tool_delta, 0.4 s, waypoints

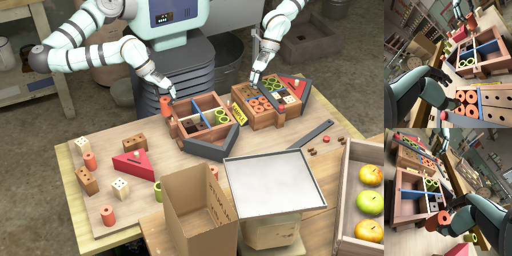R -127 928 1105, 0 100 0, 88 0 -47, 29, tips 13 18 104, 20 60 105, 6 59 105. L 186 928 1182, -1 100 0, 48 0 88, 39, tips 13 -13 105, 20 -65 105, 5 -65 105. Base. Camera 1107, -3 69 72, 100 4 0

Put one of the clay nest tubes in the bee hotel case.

R548534521500501500485t501511498i499495499m500495498 L499500500500500500499t500501500i500500500m500500500 B500500500
